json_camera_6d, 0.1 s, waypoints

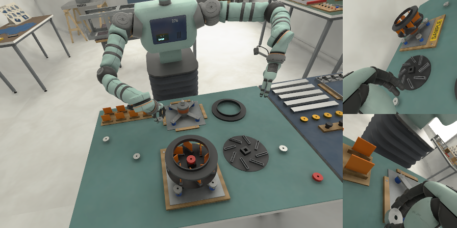R -56 21 857, 10 74 67, 50 -62 61, 22, tips 13 21 104, 20 54 105, 6 56 105. L 388 -98 749, 10 73 68, 39 -66 65, 48, tips 12 -9 104, 20 -69 105, 5 -69 106. Base. Camera 644, -10 -73 -67
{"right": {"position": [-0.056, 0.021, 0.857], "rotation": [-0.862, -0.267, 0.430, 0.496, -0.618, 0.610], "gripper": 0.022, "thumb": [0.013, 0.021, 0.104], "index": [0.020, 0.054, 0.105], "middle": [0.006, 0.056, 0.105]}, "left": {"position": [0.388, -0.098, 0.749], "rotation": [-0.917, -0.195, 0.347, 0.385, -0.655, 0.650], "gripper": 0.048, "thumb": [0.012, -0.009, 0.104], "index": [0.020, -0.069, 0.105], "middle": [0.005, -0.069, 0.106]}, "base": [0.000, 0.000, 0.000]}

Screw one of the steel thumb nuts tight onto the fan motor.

{"right": {"position": [-0.035, -0.022, 0.882], "rotation": [-0.917, -0.193, 0.349, 0.385, -0.653, 0.652], "gripper": 0.008, "thumb": [0.014, 0.032, 0.102], "index": [0.019, 0.049, 0.104], "middle": [0.005, 0.050, 0.104]}, "left": {"position": [0.388, -0.098, 0.749], "rotation": [-0.915, -0.196, 0.352, 0.390, -0.654, 0.648], "gripper": 0.048, "thumb": [0.013, -0.009, 0.104], "index": [0.020, -0.069, 0.105], "middle": [0.005, -0.070, 0.106]}, "base": [0.000, 0.000, -0.001]}
